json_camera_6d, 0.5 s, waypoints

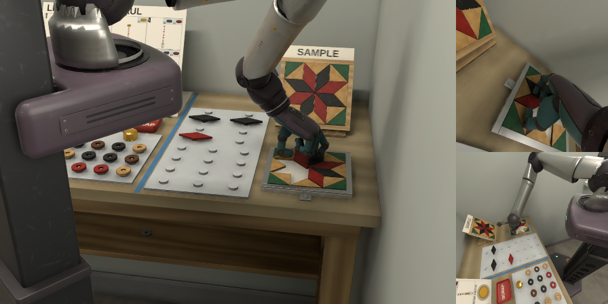R 167 16 1268, 0 89 46, 98 9 -18, 22, tips 17 21 107, 17 72 108, 6 44 68, -10 41 61, -22 40 55. Base. Camera 608, 0 -89 -46
{"arm": {"position": [0.167, 0.016, 1.268], "rotation": [0.203, -0.452, 0.869, 0.979, 0.095, -0.180], "gripper": 0.022, "thumb": [0.017, 0.021, 0.107], "index": [0.017, 0.072, 0.108], "middle": [0.006, 0.044, 0.068], "ring": [-0.010, 0.041, 0.061], "little": [-0.022, 0.040, 0.055]}, "base": [0.000, 0.000, 0.000]}

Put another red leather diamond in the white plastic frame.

{"arm": {"position": [0.171, 0.017, 1.267], "rotation": [0.203, -0.452, 0.869, 0.979, 0.095, -0.179], "gripper": 0.022, "thumb": [0.017, 0.020, 0.107], "index": [0.017, 0.072, 0.108], "middle": [0.006, 0.044, 0.072], "ring": [-0.010, 0.041, 0.064], "little": [-0.022, 0.040, 0.057]}, "base": [0.000, 0.000, 0.000]}
